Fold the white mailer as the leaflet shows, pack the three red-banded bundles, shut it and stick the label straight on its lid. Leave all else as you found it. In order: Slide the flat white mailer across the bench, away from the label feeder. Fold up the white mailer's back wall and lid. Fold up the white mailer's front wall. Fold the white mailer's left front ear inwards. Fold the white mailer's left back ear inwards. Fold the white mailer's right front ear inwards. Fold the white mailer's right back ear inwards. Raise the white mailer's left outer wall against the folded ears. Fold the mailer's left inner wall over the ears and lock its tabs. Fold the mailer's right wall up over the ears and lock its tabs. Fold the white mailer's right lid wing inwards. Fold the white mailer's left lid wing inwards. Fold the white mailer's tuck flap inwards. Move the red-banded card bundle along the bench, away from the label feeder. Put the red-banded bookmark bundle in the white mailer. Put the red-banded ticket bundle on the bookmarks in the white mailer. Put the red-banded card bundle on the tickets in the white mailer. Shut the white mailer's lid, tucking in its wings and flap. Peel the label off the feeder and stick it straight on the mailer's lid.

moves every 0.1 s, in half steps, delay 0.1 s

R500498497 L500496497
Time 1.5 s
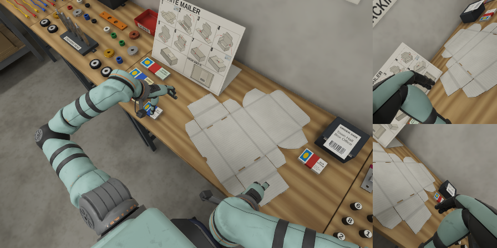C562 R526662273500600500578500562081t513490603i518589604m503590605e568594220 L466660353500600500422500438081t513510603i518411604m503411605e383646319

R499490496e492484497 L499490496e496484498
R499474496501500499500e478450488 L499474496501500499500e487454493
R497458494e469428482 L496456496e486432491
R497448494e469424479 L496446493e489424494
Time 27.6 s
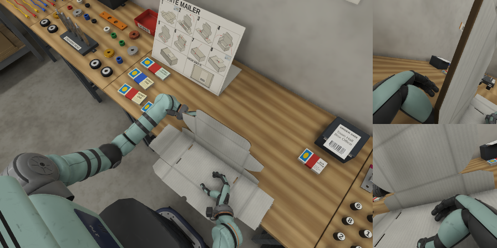C562 R502703296438542567576510564046t513509604i518570605m504566605e489695182 L503692337539540417409508461041t516486605i518433605m504432606e413684317

Rm489510502 L473510473516492496500t498507500
Rm489511502 L483508483508494497500t496508500
Rm489511501 Lt495508499
Rm489512501 Lt495508499
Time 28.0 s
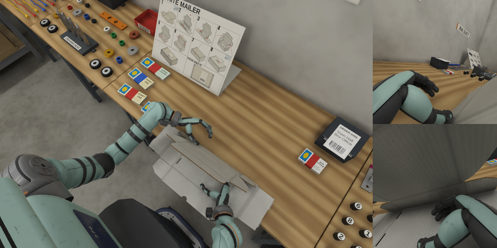C562 R502702295438542567576509565047t513509604i518570605m503567605e489695182 L499694333544545423411515458042t516487605i518433605m504432606e406689310

Rm489512501
Rm489513501 Lt495507500
L501500507499498501500t497501501i500502500m500503500
Rm489513501 L510496524486496506500t498498501i500503500m500502500
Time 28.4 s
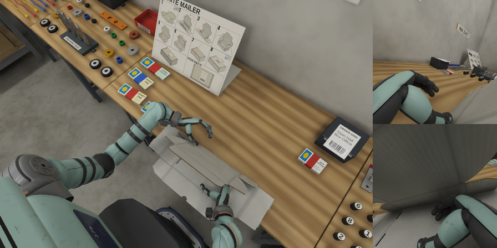C562 R502702295438542567576509565047t513509604i518570605m503568605e489695182 L499694333544545422411515458044t514489604i518433605m504432606e406689310

Rm489513501 L520496540473496507500t500488499i500509499m500505499
Rm489513501 L528504545472494508500t501480496i500514497m500508498
L534512548476490510500t500502500i500499500m499500500
Rm489514501 L532514550482482510500t499509501m500497501
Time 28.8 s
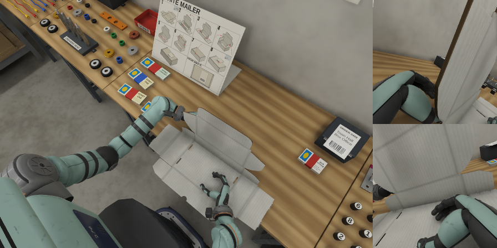C562 R502702295438542567576509564047t513509604i518570605m503568605e489695182 L503694340545533417412502453021t513475603i518444604m504439604e410686315

L525516551489474508500t499515502
L511522554492474508500t500510501
Rm489515501 L494522557493478507500t500503500
L467514561t500499500i500499500
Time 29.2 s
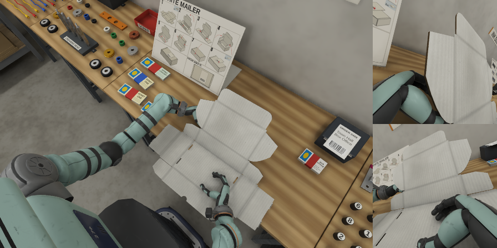C562 R502702295438542567576509565047t513509604i518570605m503569605e489695182 L507697352556528422421492440041t512489605i518436605m504435606e414683319

L443506562499494501500t500497500
Rm489516500 L429500562
L424498554500498500500
L419498524499490499500e443518486
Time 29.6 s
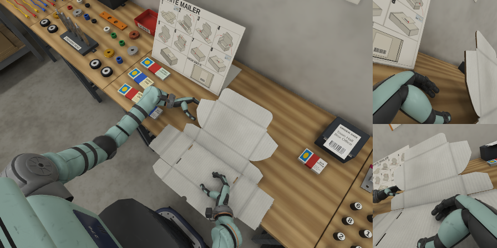C562 R502702295438542567576509565047t513509604i518570605m503569605e489695182 L493699365559528425423491436040t513487605i518435605m504435606e409681324

Rm489516501 L417498490497482497500
Rm489517501 L424498455496476496500
L432498432496472493500
R503520500 L436498422496472493500e429542375
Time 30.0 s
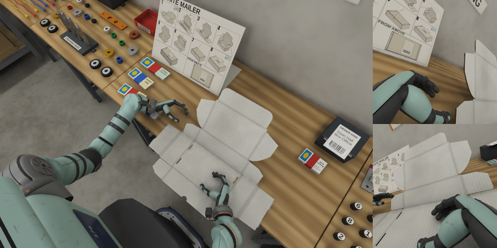C562 R502702295438542567576509565048t513509604i518570605m503569605e489695182 L476698361571525434434491426039t513487605i518435605m504435606e393687314

Rm489517501 L445498431494474494500e448528383
L469498460496486496500
L493500487497496497500
hold
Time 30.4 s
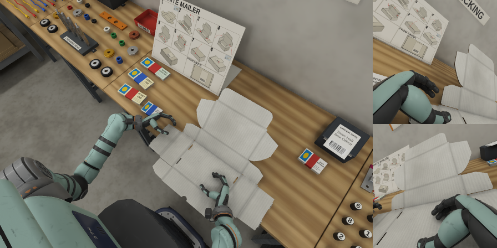C562 R502702295438542567576509565048t513509604i518570605m503570605e489695182 L466698349581521445445492417039t513487605i518435605m504435606e381694292

hold
L506500503
hold
Rm489517500 L507500501
L510502504
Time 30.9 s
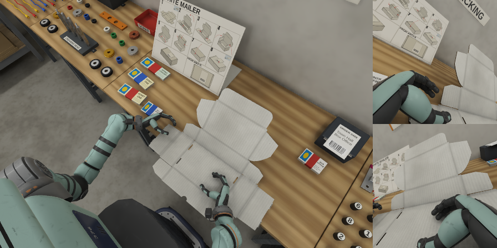C562 R502702295438542567576509564048t513509604i518570605m503570605e489695182 L466698349581521445445492417039t513487605i518435605m504435606e381694292

L511502506
hold
hold
hold
R503512500501496493500t500506500i500494500m498499501 L476502467t500505500i500495500m500495500e462498470
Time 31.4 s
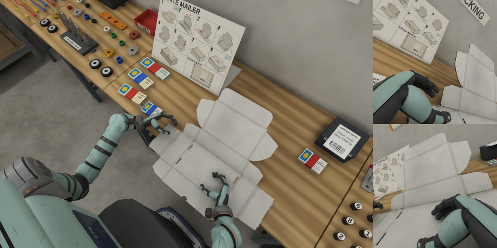C562 R502702295438542567576509564048t513509604i518570605m503570605e489695182 L467698350581521445445492417039t513487605i518435605m504435606e382694292

R499504499509492483500t500511500i500489500m500490500 L448502433t500511500i500489500m500489500e428492439
R496494499513492479500t500512500i500488500m500488500 L439500419t500516500i500484500m500484500
R493484501513490476500t501507499i500496499m500496499 L436498416t500517499i500483499m500482499
R492480514503488475500t501517496i499490498m500494498 L434500414t500515498i500487499m500485499e428470422
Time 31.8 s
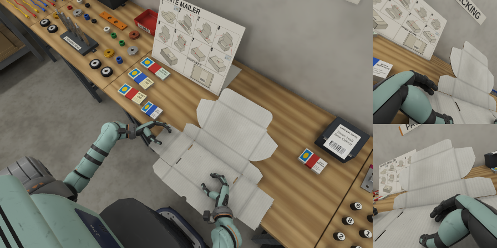C562 R502702295440544567573496568031t513517605i518560605m503562606e491694180 L459699338581521445446491417058t512496605i518425606m504425606e371692281

R493484530490488476500t503527491i499483495m501491497 L434500414i500492499e429462424
R491490540482490476500t500499501i500499501m500496501 L434504417m500496500e435456424
R493494544477492477500t500500501i500500501m500498501 L438512418e442450425
R493494544476492479500t498485505i501509503m500503502e528496565 L448530422e455452435
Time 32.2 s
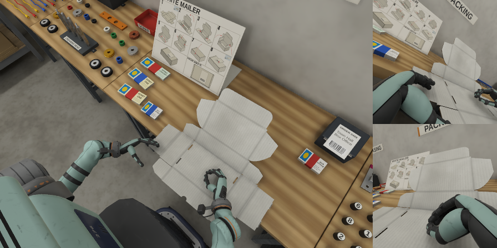C562 R500700301444558559565487575002t514537600i517548603m504554604e495694187 L444700320581521445446491416081t512510603i518411604m503411605e357685263

R494494542476492479500t499491502e547488564 L459546428e470462448
R494498542479492479500e554482565 L483564438e483478472
R496502541480492480500e549478561 L510574445e496494493
R499510527486494486500e530484541 L541552442e504502499
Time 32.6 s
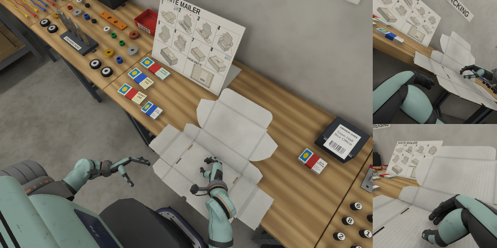C562 R499700310452576544559490580021t513523605i518556605m504557605e503692201 L436710305581521445446492417081t512510603i518411604m503410605e350677252

R497518511493496493500e510494516 L567522436e510506496
R499522501 L576504435e511508500
R500522497500500500500 L581496436e511512508
L586492445e518520518
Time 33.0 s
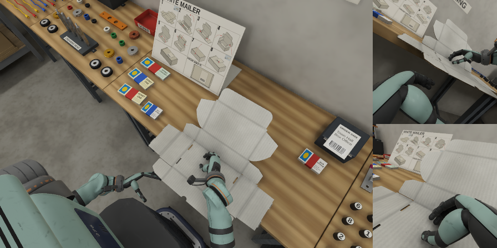C562 R499703314456582538555491583022t513522605i518557606m504557605e507690206 L449717291581520445445491417081t512510603i518411604m503410605e352678251

R500518497 L586488459e524524524
L555490479e517516520
Rm498499502 L520494494
Rt499498500
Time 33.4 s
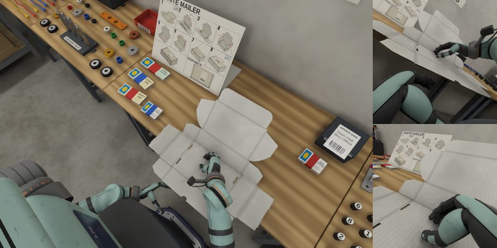C562 R499704314457581538555490583022t513522604i518557606m505558604e507690206 L465716282581521445445491417081t512510603i518411604m503410605e356682255

Rm497499502
hold
Rt498498500
hold
Rm497499503 L499498501
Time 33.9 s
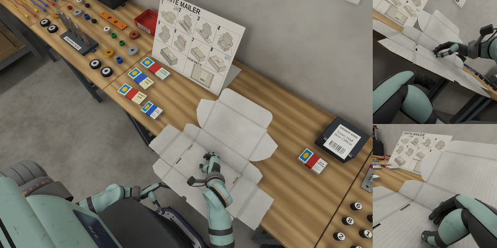C562 R498704314457581539555490583023t513522604i518557606m504557604e507690206 L465715282581521445445491417081t512510603i518411604m503410605e356682255

hold
Rt499499501
hold
Rt501500500
Rt501500500m497500502 L501490501501500501500t500489501i500505501m500506500
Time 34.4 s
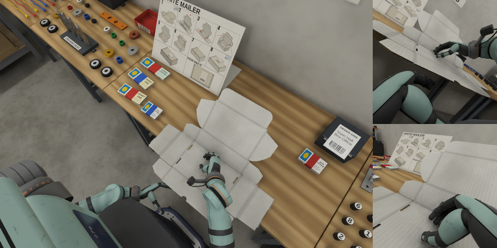C562 R498703314457581539555490583023t512521605i518557606m504557605e507690206 L464715282581521445445491417081t512510603i518411604m503410605e356682255

L500472500t500484501i500511501m500511500
L500458500504502501500t500484501i500513501m500512500
L501450501506502503500t500487500i500511500m500512500
L507444507508500503500t500494500i500510500m500512500
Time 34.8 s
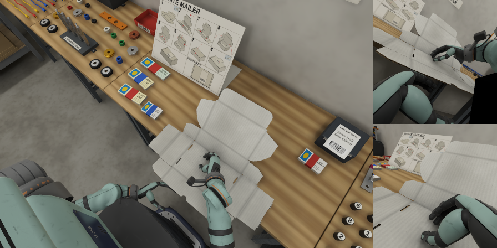C562 R498703314457581539555489583023t513521605i518557606m503557605e507690206 L464709282580523444444493417061t513495604i517423606m504421605e353680256

L513444513510500504500t500494500i501510500m500512500
L518448518510500504500t500494500i501500500m500501500e520510489
Rt499500500 L523456525510500504500t501483498i501505499m500502499e521516507
L527466530510500504500t502474495i500511498m500506499e524522521
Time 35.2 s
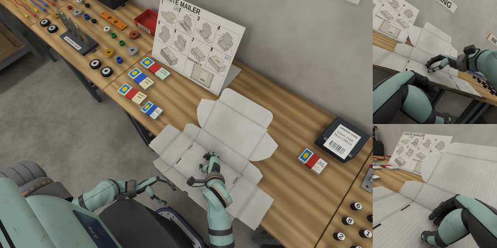C562 R498703314457581539555489583023t513521605i518557606m503558605e507690206 L466699284579529446445496417042t512487604i517433606m503432605e355680252

L530472535510500504500t502475493i500515497m501507498e524524533
L531480537513504504500t499510502i500498501m501500501e524526547
L534486537517506503500i501492501e524526555
L531494537518506504500t499520504m501494502
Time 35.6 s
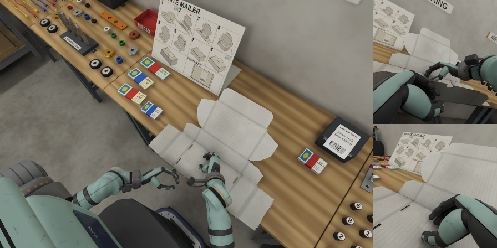C562 R498703314457581539555489583023t512521605i518557606m503557605e507690206 L472694291578536448444501417020t513472602i517441605m503439605e360685259

L530500535518508504500m501494501
L527504530516508504500i500499500
L524506527511506503500m501495500
L518506521508504503500
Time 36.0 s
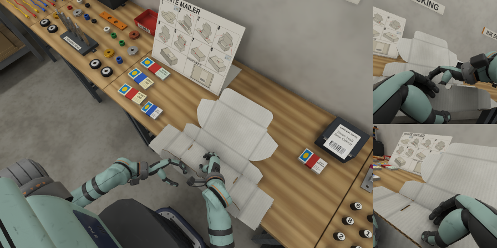C562 R498703314457581539555489583023t512521605i518557606m503557605e507690206 L477694298574544449440509420039t513486605i518435605m504435606e365690269

L511504514m500496500
L501498499500502503500m499495500
L487494482493500507500
L472498472487498510500m499495500
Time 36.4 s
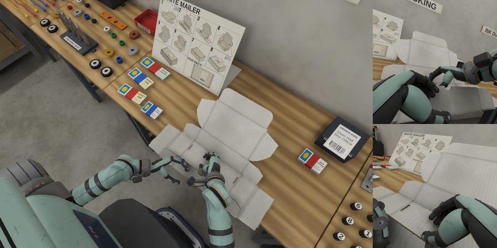C562 R498703314457581539555489583023t512521605i518557606m503557605e507690206 L477694299573546449439510421040t513486604i518435605m504434605e367691272

L458504472486496511500m499497500
L449510480484496513500m499499500
L442518493483498514500m499500500
L435520511484498513500m499501500e442468507
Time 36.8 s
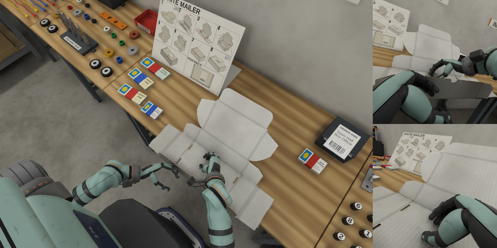C562 R498703314457581539555489583023t512521605i518557606m503557605e507690206 L467695294570547447442496419041t513487604i518435605m503432605e360687264

L431514530486498511500e436464524
L428508544487498510500m500502500e433460541
L428504552489498508500m501502500e433454549
L448502541493498507500m501502500
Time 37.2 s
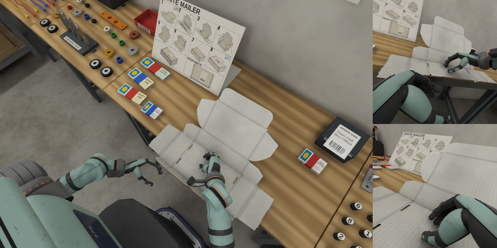C562 R498703314457581539555489583023t512521605i518557606m503557605e507690206 L451698301568547443444483419040t513487604i518435605m503433605e346679269

L477500520
hold
hold
hold
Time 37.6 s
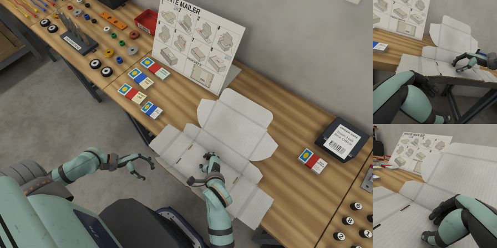C562 R498703314457581539555489583023t512521605i518557606m503557605e507690206 L446699305567547443445480419040t513487604i518435605m504435605e340674274

Rm498501503
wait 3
L528500517500504494500
L552500535501506490500
L558500541501506490500
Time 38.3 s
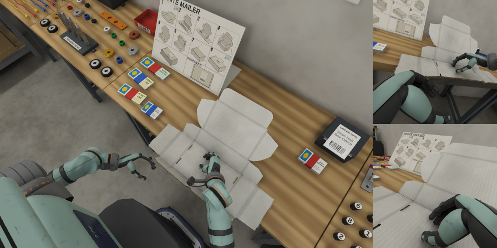C562 R498703314457581539555489583023t512521605i518557606m503557606e507690206 L448699306567546442443481420039t513487604i518435605m504435605e342675276

Rm498501502 L554500540501504490500
L554500531504504487500e545528531
L555500516506506483500e545528517
L547500490506506480500
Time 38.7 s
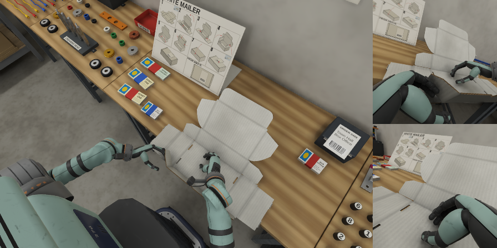C562 R498703314457581539555489583023t512521605i518557606m504557605e507690206 L460699314569541440439488422038t513487604i518437605m504435605e351682287

L534502469506506480500i500497501
L520500475504504487500
hold
Rm497502502 Li500499500
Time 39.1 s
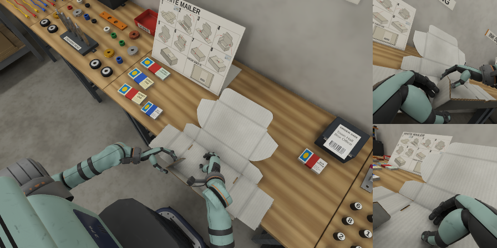C562 R498703314457581539555490583023t512521605i518557606m504557605e507690206 L467699310571534438435500424040t513487604i518434606m504435605e356685285

L503500500
Lt500498500i500502500m500502500
L513498493t500493500i500509500m500507500
L527498484t500488500i500513500m500512500
